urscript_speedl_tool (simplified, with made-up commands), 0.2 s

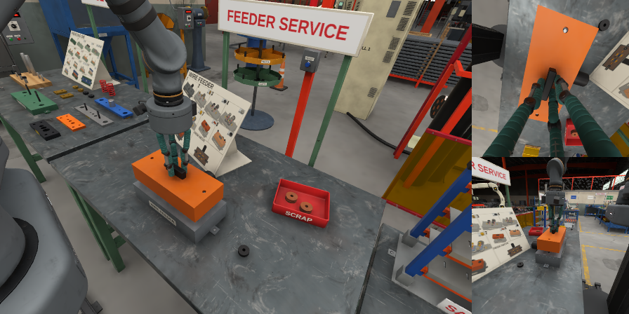R -137 411 485, 0 100 0, -39 0 92, 25. Base. Camera 1385, 4 60 80, 100 -7 0

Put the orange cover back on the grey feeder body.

speedl(in_tool([-0.003, 0.000, 0.022, 0.00, 0.00, 0.00]), a=5)
rq_move(235)
set_base([0.000, 0.000, 0.00])
